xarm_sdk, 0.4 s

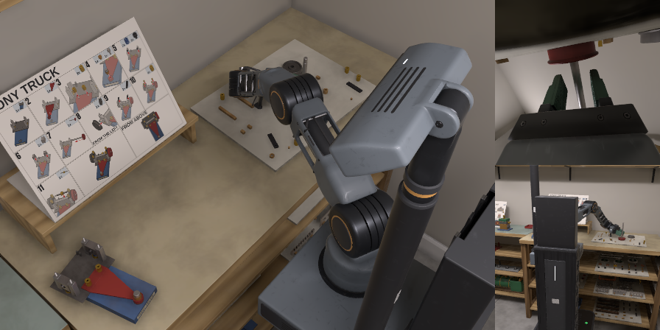R 500 -398 66, -50 -81 -32, 85 -52 0, 40. Base. Camera -187 674 1186, 42 -50 -76, -77 -64 0
arm.set_servo_cartesian([499.6, -398.2, 65.7, 179.8, 71.6, 58.2])
arm.set_gripper_position(366)
base.move(0.0, 0.0, 0.0)

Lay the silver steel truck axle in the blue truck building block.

arm.set_servo_cartesian([496.6, -402.8, 63.6, 179.7, 71.6, 58.2])
